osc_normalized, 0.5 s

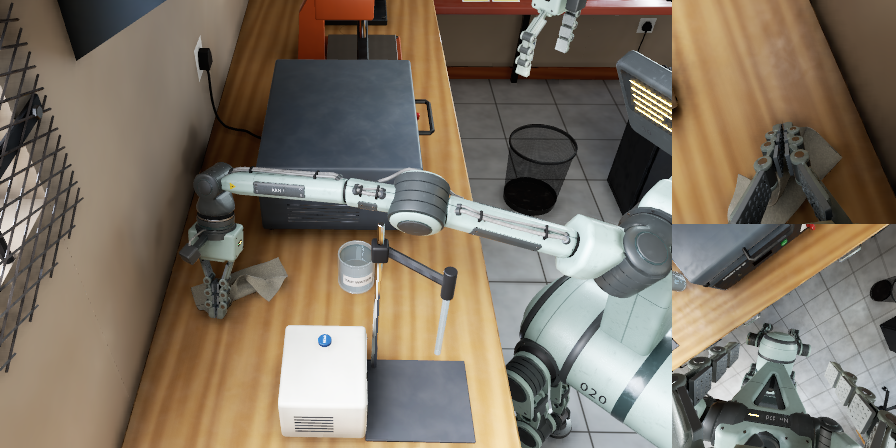R 406 10 326, 0 0 -100, 0 -100 0, 116. L 581 671 21, -19 27 -95, 82 58 0, 2. Camera -119 1032 932, 53 -50 -68, -69 -72 -1

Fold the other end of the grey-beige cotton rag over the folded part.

[0.000, 0.000, 0.000, 0.000, 0.000, 0.000, -1.00, 0.044, 0.004, 0.137, 0.032, 0.046, -0.288, 1.00]
